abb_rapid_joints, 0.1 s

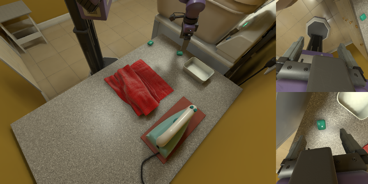R joints 135 -3 -24 73 43 -73 -1, 607 -362 96, 9 0 -100, -6 -100 0, 94. L joints 140 13 85 87 96 122 -147, 358 -29 309, 0 0 -100, 0 -100 0, 94. Torso joints 721. Camera 351 -990 586, 2 49 -87, 100 5 5
T_ROB_R: MoveAbsJ [135.0,-3.1,-23.8,73.2,42.7,-72.7,-1.2], vmax, fine, tool0;
T_ROB_R: g_MoveTo 94.0;
T_ROB_L: MoveAbsJ [140.0,13.2,84.8,87.3,96.2,122.3,-146.6], vmax, fine, tool0;
T_ROB_L: g_MoveTo 94.0;
Set_torso [720.9];

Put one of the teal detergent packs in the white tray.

T_ROB_R: MoveAbsJ [134.3,-3.1,-23.8,73.3,42.7,-71.7,-1.3], vmax, fine, tool0;
